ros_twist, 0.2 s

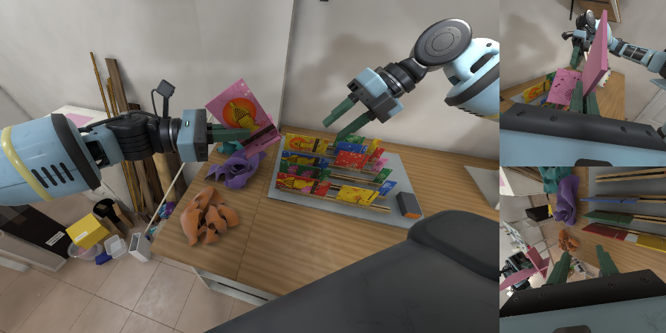R 470 -352 243, 18 58 -80, -30 -74 -60, 48. L 484 -123 280, -20 -98 -5, -98 20 0, 3. Base. Camera 189 -28 508, 64 -23 -73, -34 -94 0

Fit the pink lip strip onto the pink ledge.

right_twist: {linear: {x: -0.018, y: -0.214, z: -0.097}, angular: {x: -0.56, y: 0.20, z: -0.23}}
right_gripper: {position: 0.048}
left_twist: {linear: {x: 0.000, y: 0.000, z: 0.000}, angular: {x: 0.00, y: 0.00, z: 0.00}}
left_gripper: {position: 0.000}
cmd_vel: {linear: {x: 0.000, y: 0.000}, angular: {z: 0.00}}
